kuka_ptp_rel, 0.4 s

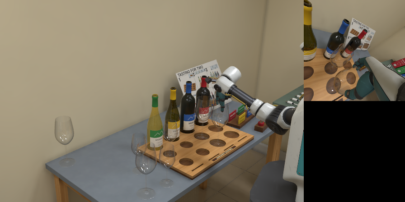R joints 33 43 73 11 -84 45, 497 -625 236, 0 0 -100, 50 -86 0, 71, tips 15 3 125, 24 88 125, 6 89 125, -10 42 56, -22 42 51. Torso joints 403. Base. Camera -43 1046 989, 45 -80 -39, -87 -49 0

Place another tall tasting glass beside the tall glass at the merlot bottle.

GRIP(96.0)
SET_thumb({thumb_x -0.1, thumb_y -12.4, thumb_z -1.0})
SET_index({index_x -0.7, index_y 13.9, index_z 0.2})
SET_middle({middle_x -0.1, middle_y 14.2, middle_z 0.1})
SET_ring({ring_x 0.5, ring_y -0.8, ring_z 5.7})
SET_little({little_x -0.6, little_y -0.8, little_z 3.9})
